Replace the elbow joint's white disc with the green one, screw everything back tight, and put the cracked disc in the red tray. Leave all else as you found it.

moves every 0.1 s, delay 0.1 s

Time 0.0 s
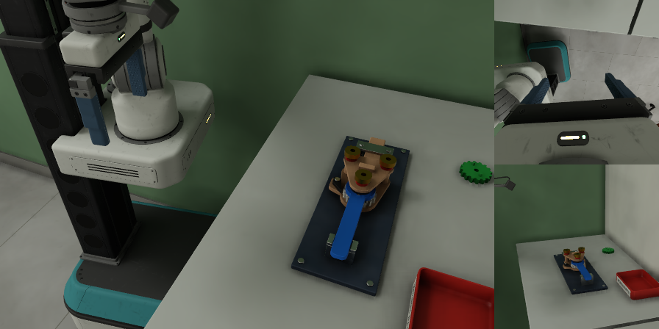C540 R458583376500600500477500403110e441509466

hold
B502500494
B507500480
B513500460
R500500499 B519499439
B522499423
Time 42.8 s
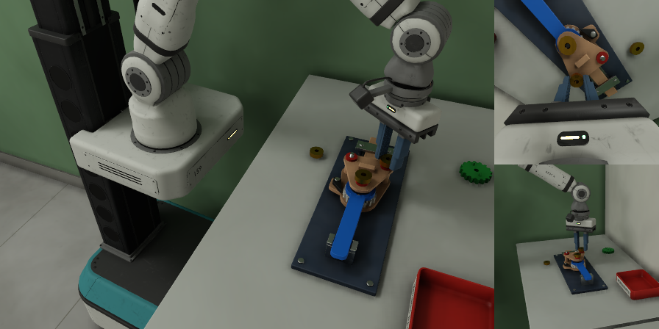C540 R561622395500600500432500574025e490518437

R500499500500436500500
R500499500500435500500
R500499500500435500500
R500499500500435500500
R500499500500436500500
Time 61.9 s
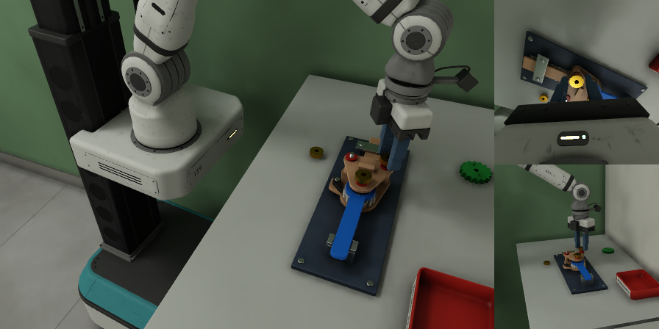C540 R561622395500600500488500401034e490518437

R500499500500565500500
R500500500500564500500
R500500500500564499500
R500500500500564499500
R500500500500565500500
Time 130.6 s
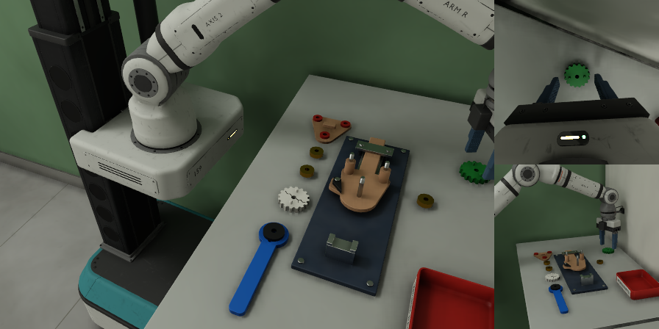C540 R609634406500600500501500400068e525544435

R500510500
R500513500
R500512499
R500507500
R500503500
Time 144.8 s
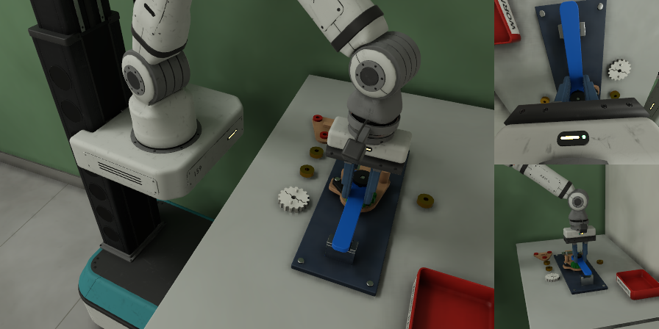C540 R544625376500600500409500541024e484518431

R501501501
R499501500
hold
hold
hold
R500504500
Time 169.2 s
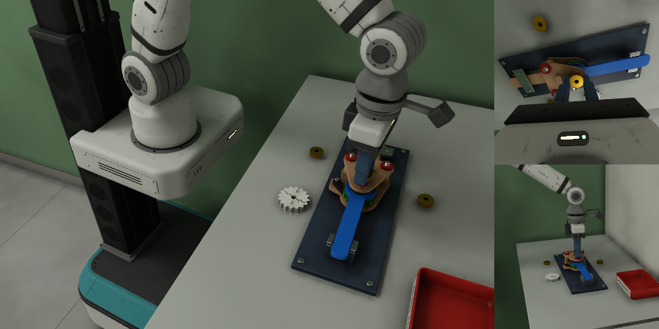C540 R548622386500600501431500428025e484517435

R500500500499564500500
R500500500500564500500
R500500500500565500500
R500500500499565500500
R500500500499565500500
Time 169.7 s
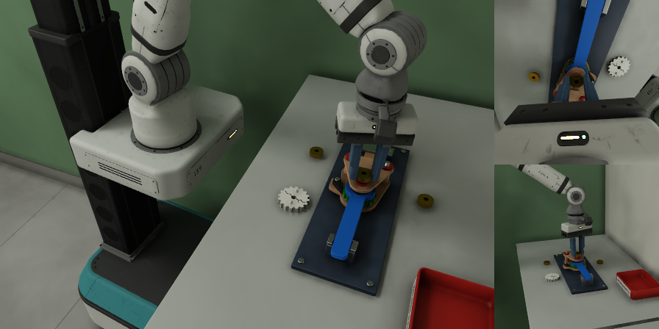C540 R548622386500600501402500520025e484517435

R500500500500564500500
R500500500500564499500
R500500500499564500500
R500500500499565500500
R500500500499562500500
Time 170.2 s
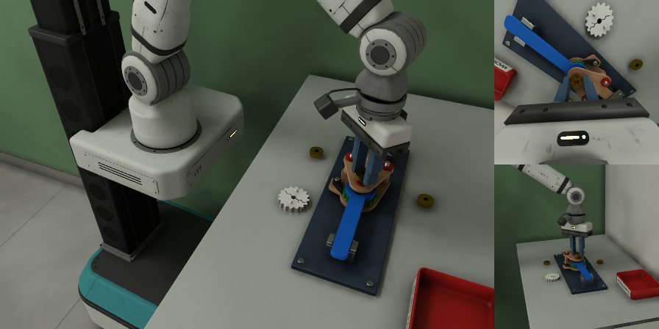C540 R548622386500600500485500599025e484517435

R500500500500548500500
R500500500500530500500
R500500500499514500500
hold
hold
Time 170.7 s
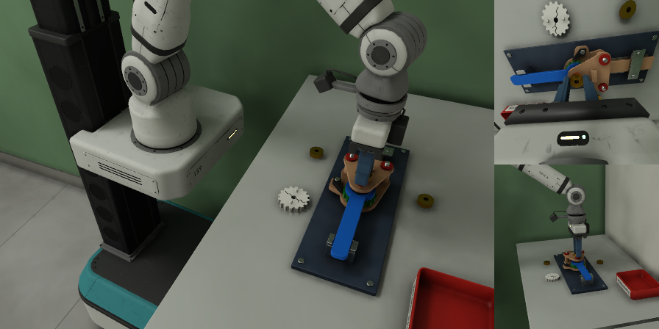C540 R548622386500600500544500590025e484517435

hold
R500500500500500500510
R500500500500500500509
hold
hold
R500499500499487500500
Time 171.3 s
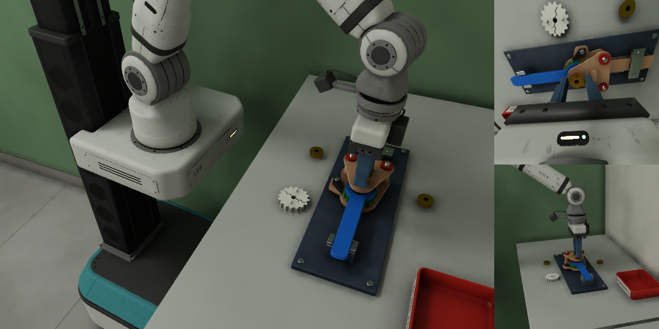C540 R548622386500600501544500590034e484517435

R500499500500463500500
R500499500500444500500
R499500500500437500500
R499500500500436500500
R500500500500435500500
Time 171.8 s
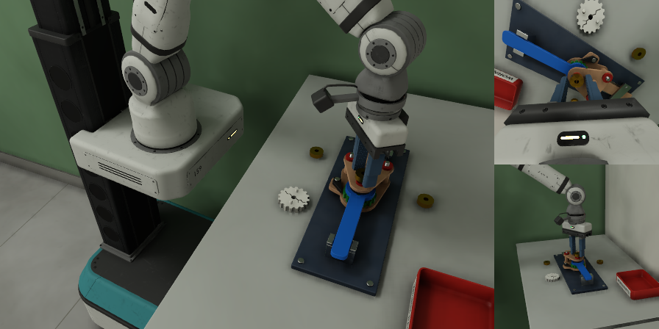C540 R548622386500600500460500592034e484516435

R500500500500435500500
R500500500500436500500
R500500500500436501500
R500500500500435501500
R500500500500435500500
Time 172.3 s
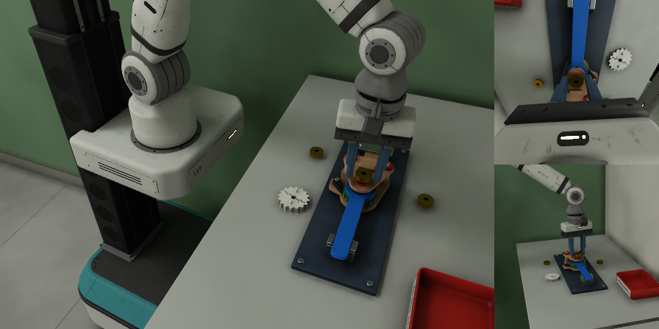C540 R548622386500600500401500515034e484516435

R500499500500436500500
R500500500500436500500
R500500500500435501500
R499500500500435501500
R500500500500436500500
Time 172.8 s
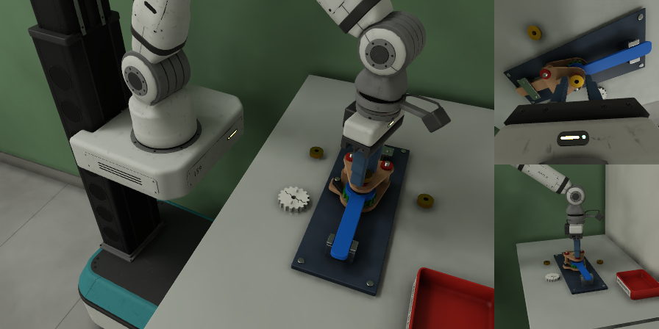C540 R548622386500600500444500417034e484516435

R500500500500436500500
R500499500500436500500
R500499500500435501500
R500500500500435501500
R500500500500436500500
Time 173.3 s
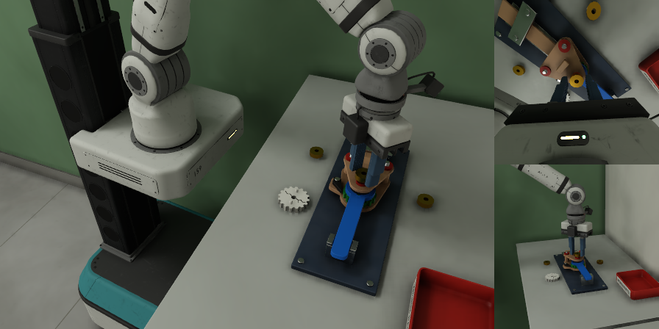C540 R548622386500600500559500419034e484517435

R500500500500436500500
R500500500500436500500
R500500500500435500500
R500500500500445500500
R499499500500461500500
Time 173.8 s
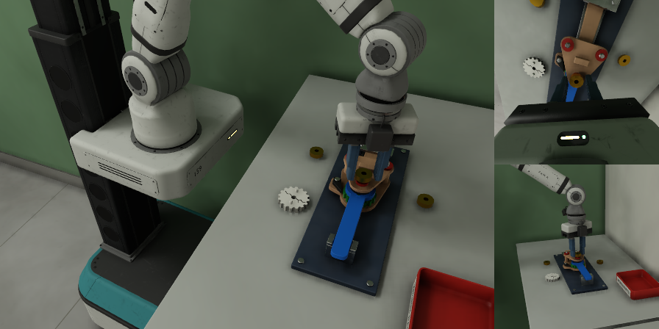C540 R548622386500600500600500506034e484517435

R500500500500479500466
R500500500500491500500
hold
hold
R500500500500514500500
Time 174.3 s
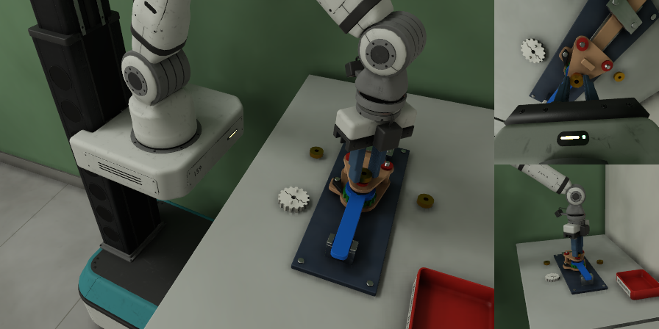C540 R548622386500600500595500533025e484516435

R500500500500537500500
R500500500500556500500
R500500500500564500500
R500500500500565500500
R500500500500564500500
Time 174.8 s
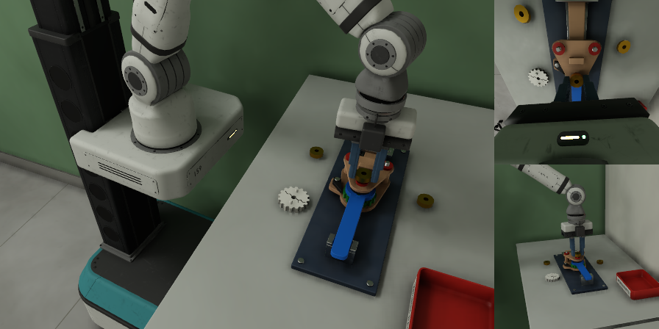C540 R548622386500600500585500448025e484517435

R500500500500564500500
R500500500500565500500
R500500500500565500500
R500500500499564500500
R500500500499564500500
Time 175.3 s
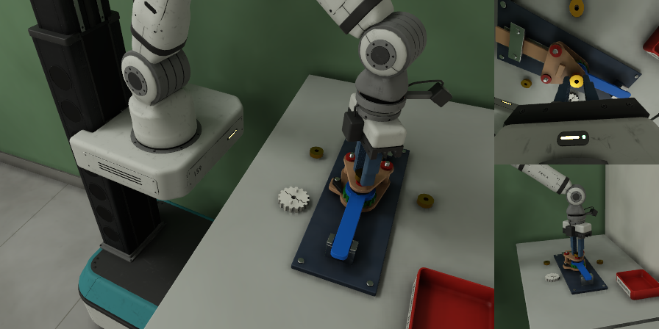C540 R548622386500600501491501400025e484517435

R500500500499565500500
R500500500499565500500
R500500500499564500500
R500500500499564500500
R500500500499565500500
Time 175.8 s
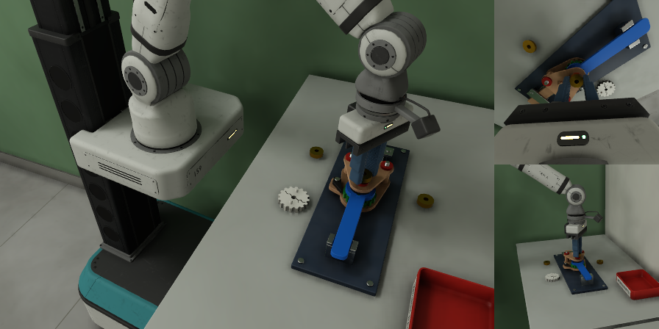C540 R548622386500600501411500454025e484517435

R500500500500565500500
R500500500500564500500
R500500500500564500500
R500500500500565500500
R500500500499565500500
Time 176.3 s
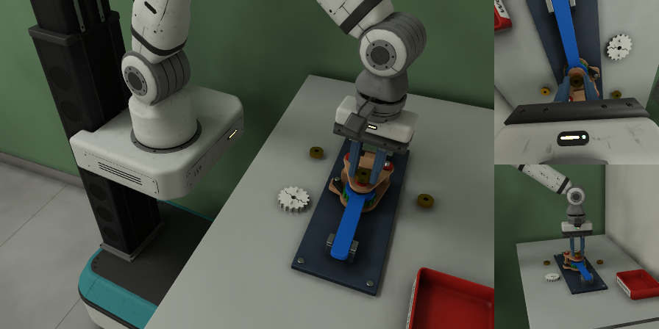C540 R548622386500600501427500569025e484517435

R500500500499565500500
R500500500500564500500
R500500500500564500500
R500500500499555500500
R500500500499539500500
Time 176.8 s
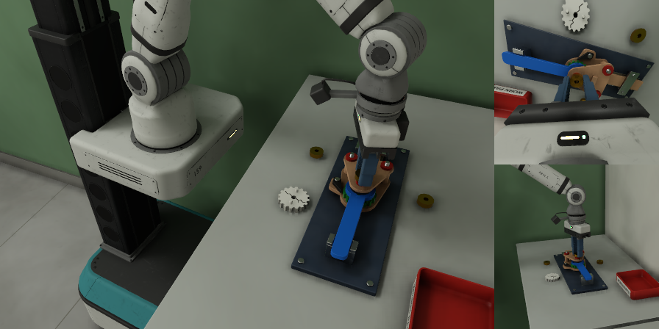C540 R548622386500600501518499598025e484517435

R500500500499522500500
hold
hold
hold
R500500500500500500510
R500500500500500500509
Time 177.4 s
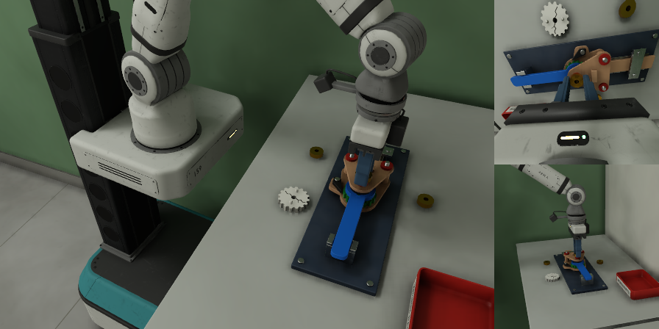C540 R548622386500600501544499590025e484517435

hold
hold
R500499500499487500500
R500499500500463500500
R500500500500444500500
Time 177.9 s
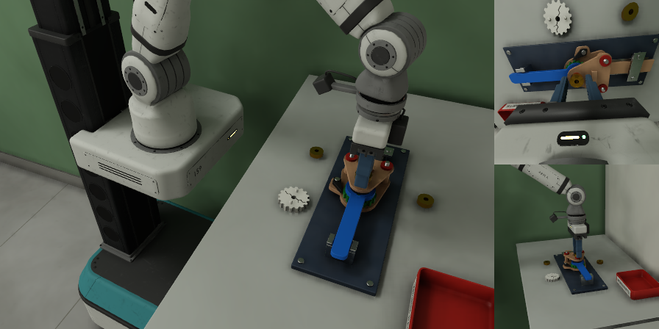C540 R548622386500600500524500597034e484517435

R499500500500437500500
R499500500500436500500
R500499500500435500500
R500500500500435500500
R500500500500435500500
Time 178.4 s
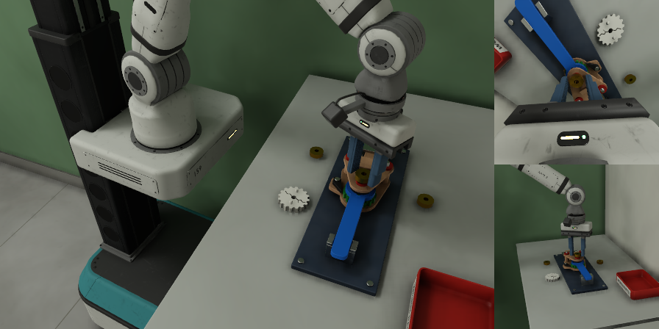C540 R548622386500600500432500573034e484516435

R500500500500436501500
R500500500500436501500
R500500500500436500500
R500500500500435500500
R500500500500435500500
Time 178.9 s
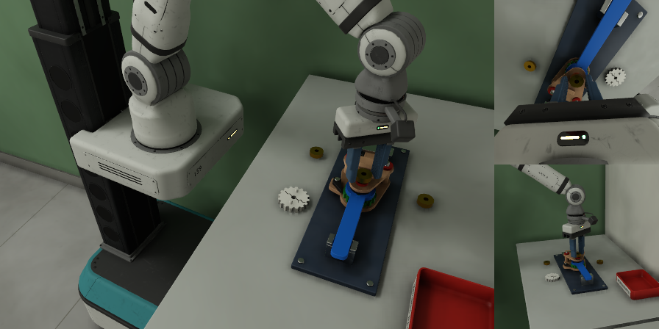C540 R548622386500600500404500471034e484516435

R500500500500436501500
R499499500500436501500
R500500500500436500500
R500500500500435500500
R500500500500435500500
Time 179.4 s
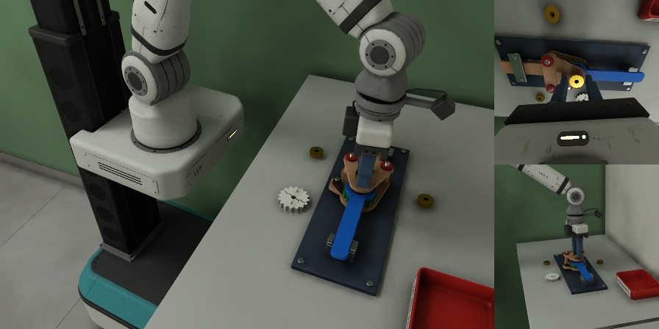C540 R548622386500600500484500401034e484516435

R500499500500435501500
R500500500500436501500
R500500500500442500500
R500500500500453500500
R500499500500468500466
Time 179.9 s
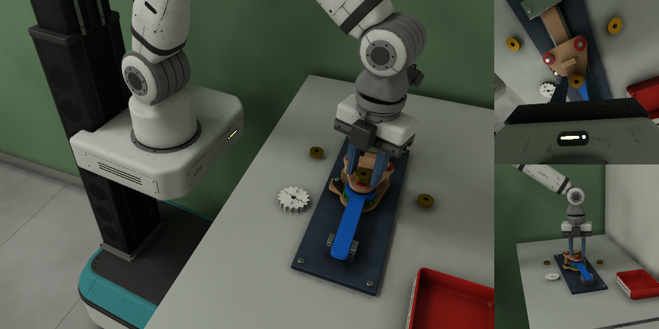C540 R548622386500600500583500444034e484517435

R500500500500484500500
hold
hold
hold
hold
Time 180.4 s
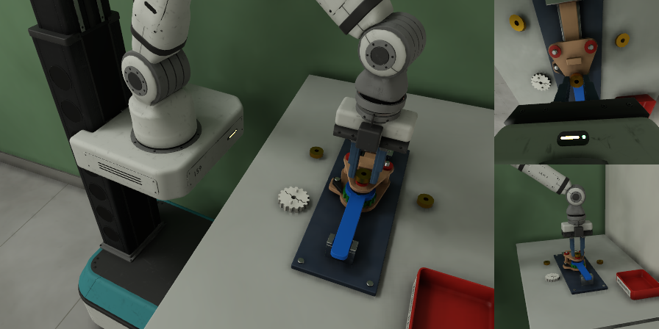C540 R548622386500600500590500456025e484517435

R500499500500514500500
R500500500500538500500
R500500500500556500500
R500500500500563500500
R500500500500564500500
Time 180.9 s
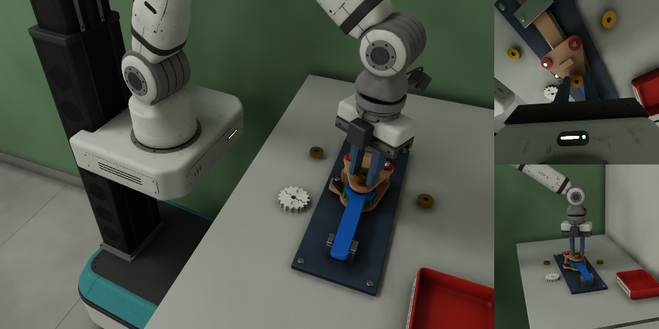C540 R548622386500600500554500416025e484517435

R500500500500565500500
R500500500500565500500
R500500500499565500500
R500500500499564500500
R500500500499564500500
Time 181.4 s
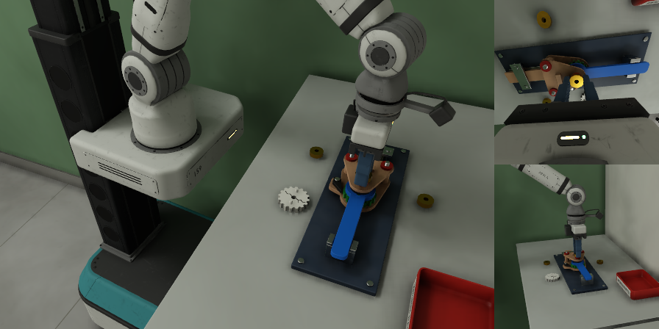C540 R548622386500600501448500415025e484517435

R500500500499564500500
R500500500499565500500
R500500500499565500500
R500500500499565500500
R500500500500564500500
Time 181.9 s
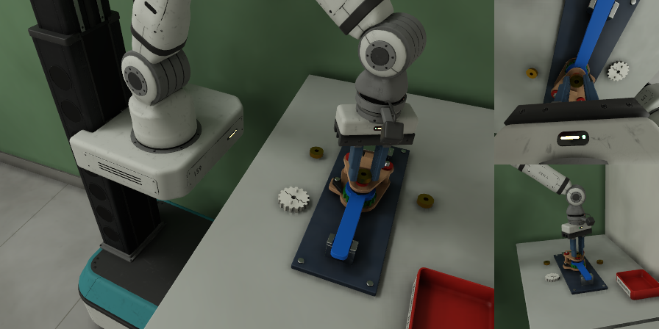C540 R548622386500600500402500520025e484517435

R500500500500564500500
R500500500500564500500
R500500500499565500500
R500500500499565500500
R500500500499565500500
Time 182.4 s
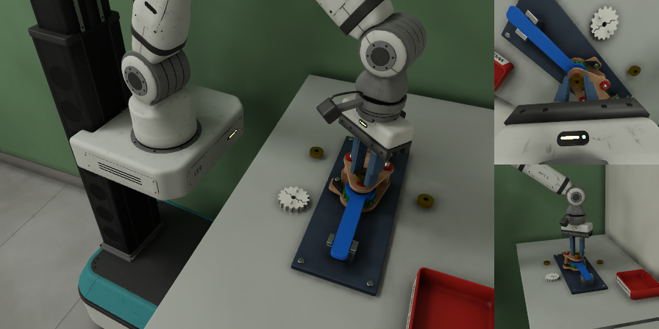C540 R548622386500600500475499597025e484517435

R500500500499558500500
R500499500499548500500
R500499500499532500500
R500499500499515500500
R500499500499504500500
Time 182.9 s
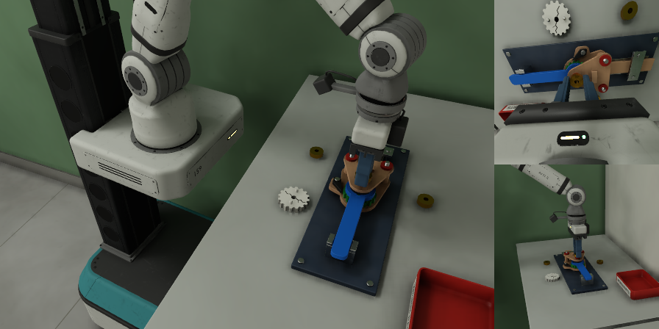C540 R548622386500600501543499590025e484517435

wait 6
R500498500499500500510
R500498500499500500509
hold
hold
hold
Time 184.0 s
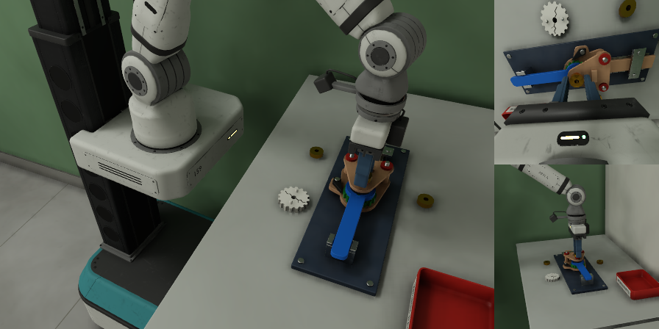C540 R548622386500600500544500590034e484516435

R499501500500500500500
R499500500500487500500
R500500500500463500500
R500500500500444500500
R500500500500436500500
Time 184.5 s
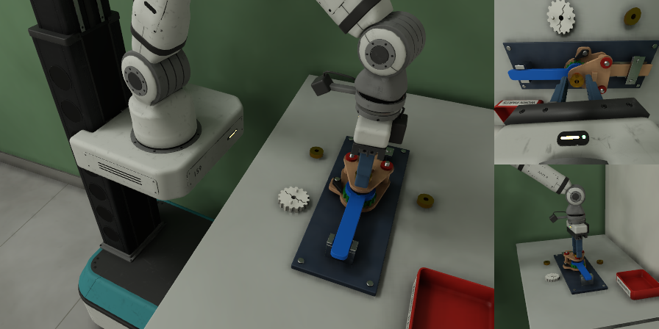C540 R548622386500600500514500599034e484516435

R500500500500435500500
R500500500500436501500
R500500500500436501500
R500500500500436500500
R500500500500435500500
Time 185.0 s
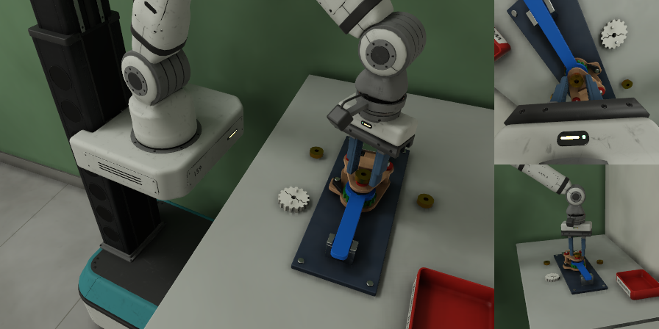C540 R548622386500600500424500565034e484517435

R499500500500435500500
R500500500500435501500
R500499500500436501500
R500500500500436501500
R500500500500436500500
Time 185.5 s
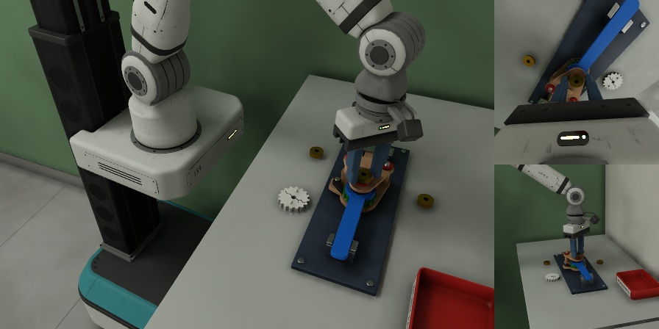C540 R548622386500600500413500450034e484517435

R500500500500436500500
R500499500500435500500
R500499500500435501500
R499500500500436501500
R500500500500436500500
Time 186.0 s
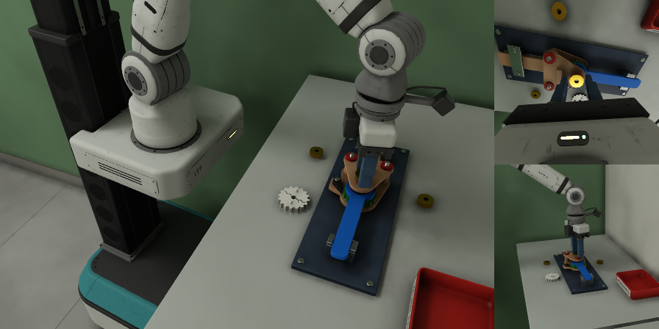C540 R548622386500600500507500400034e484517435

R500500500500436500500
R500499500500441500500
R500500500500452500500
R500500500500468500466
R500500500500485500500
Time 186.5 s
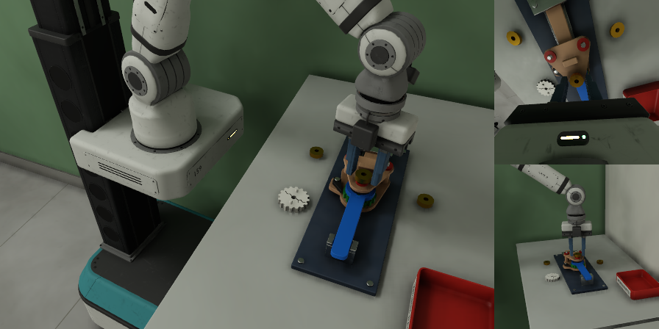C540 R548622386500600500583500444034e484517435

hold
hold
hold
hold
R500500500500513500500
R500500500500537500500
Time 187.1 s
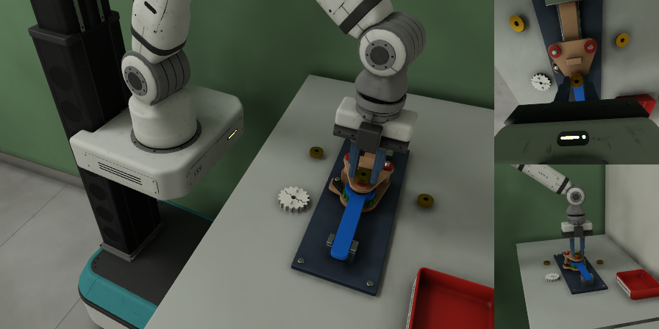C540 R548622386500600500589500455025e484517435

R500500500500556500500
R500500500500563500500
R500500500500564500500
R500500500500565500500
R500500500500565500500
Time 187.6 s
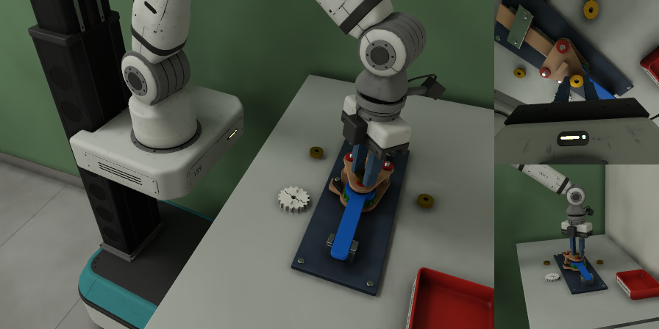C540 R548622386500600500513500401025e484517435

R500500500500565500500
R500500500500564500500
R500500500500564500500
R500500500499565500500
R500500500499565500500
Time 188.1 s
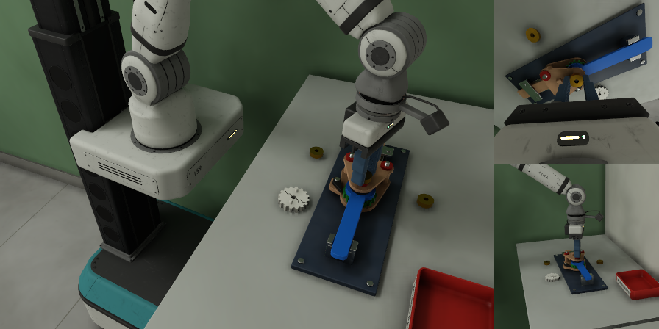C540 R548622386500600501417500445025e484517435

R500500500500565500500
R500500500500564500500
R500500500500564500500
R500500500500564500500
R500500500499565500500
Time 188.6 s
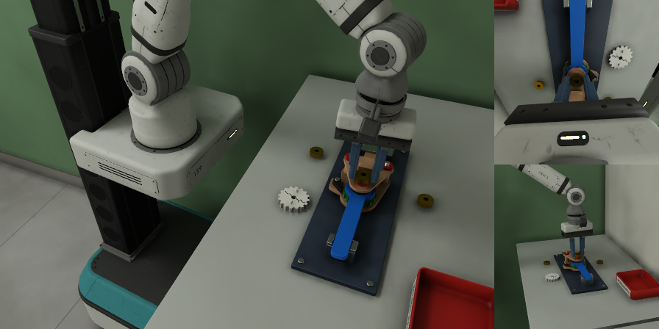C540 R548622386500600501409500541025e484517435

R500500500499565500500
R500500500499552500500
R500500500500530499500
R500500500500513499500
R500500500500505500500
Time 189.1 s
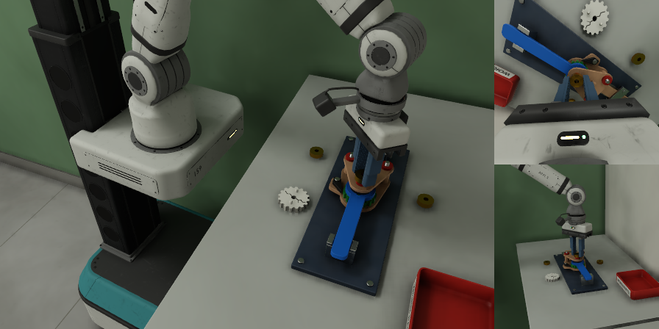C540 R548622386500600500477500597025e484517435

hold
hold
R500500500500501500516
hold
hold
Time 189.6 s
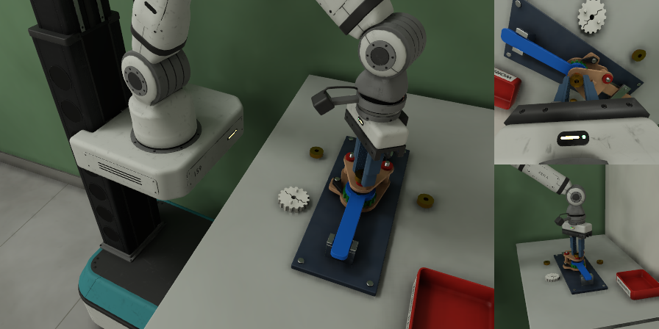C540 R548622386500600500479500598029e484517435

hold
hold
hold
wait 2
R499492500500490500500
R499485500500477500500
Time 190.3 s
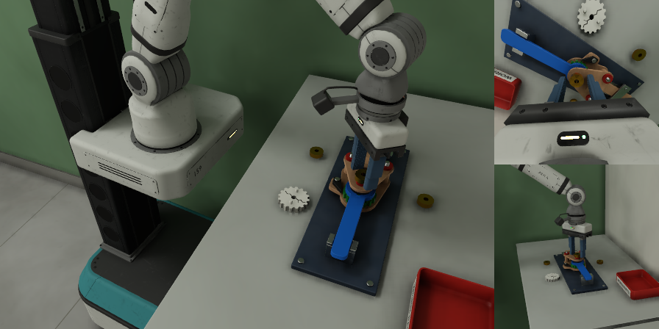C540 R548621386500600500475500597041e484516435

R500485500500462500500
R501492500500452500500
R508498501500447500500
R516499501500445500500
R533500502500445501500
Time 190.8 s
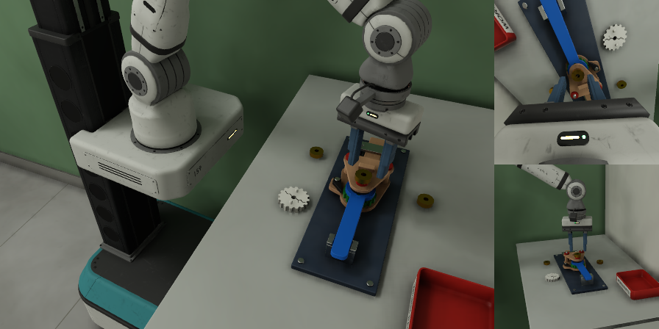C540 R551617386500600500413500550041e484516436

R547500502500445501500
R556501503500445500500
R554502503500445500500
R541510502500445500500
R527520501500445500500
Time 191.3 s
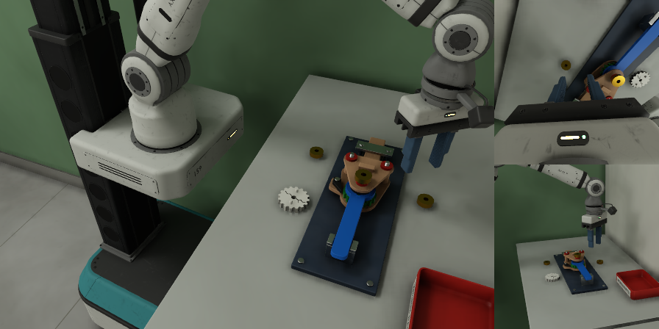C540 R574618387499600500406499466041e498523432

R512532500500445499500
R504537500500447499500
R500532500500455500500
R500522500500467500500
R500511501500482500500
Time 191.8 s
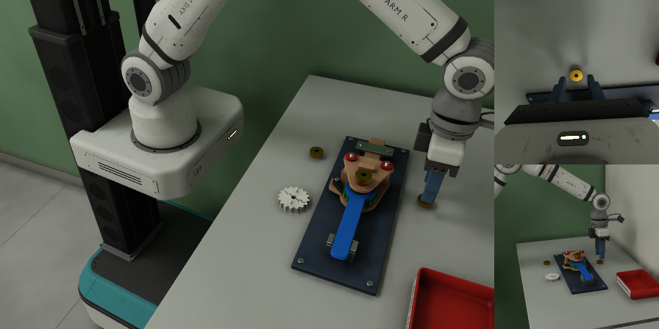C540 R579634387500600500469500405041e507530428

R499504500500493500500
R500500500
R500499500
hold
R500501500
R500505500
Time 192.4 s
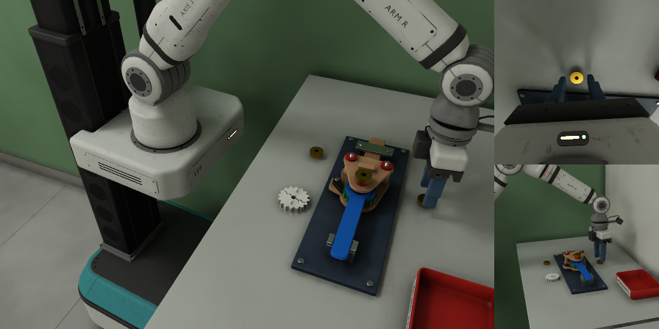C540 R579635387500600500475500403041e508531428

R500508500
R500509500
R500507500
hold
hold
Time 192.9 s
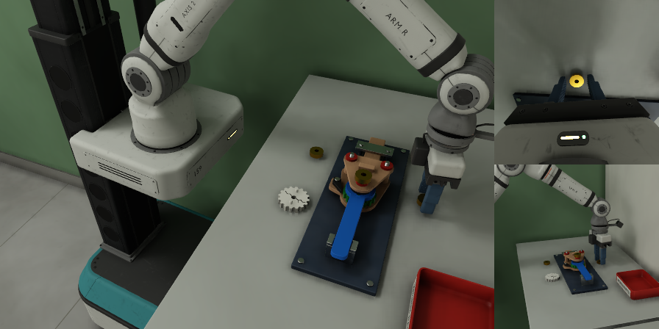C540 R579639387500600500475500403041e509532427

hold
R500499500500500500460
hold
hold
hold
hold
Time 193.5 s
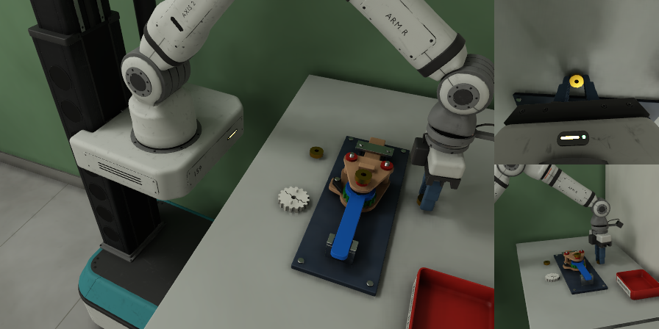C540 R579638387500600500475500403025e509532427

hold
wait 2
R500491500500488500500
R499481500500473500500
R497465501500456500500
R495456502500445500500
